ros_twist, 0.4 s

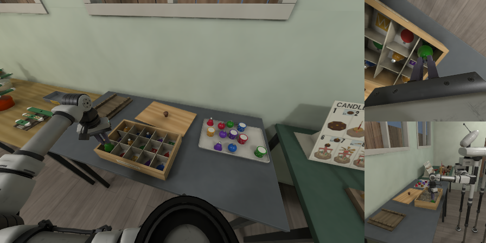R 576 405 104, -1 0 -100, -52 86 1, 12. Base. Camera 252 6 582, 71 5 -70, 8 -100 0

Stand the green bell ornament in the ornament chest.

twist: {linear: {x: -0.002, y: 0.000, z: -0.078}, angular: {x: 0.00, y: 0.00, z: 0.00}}
gripper: {position: 0.009}
cmd_vel: {linear: {x: 0.000, y: 0.000}, angular: {z: 0.000}}
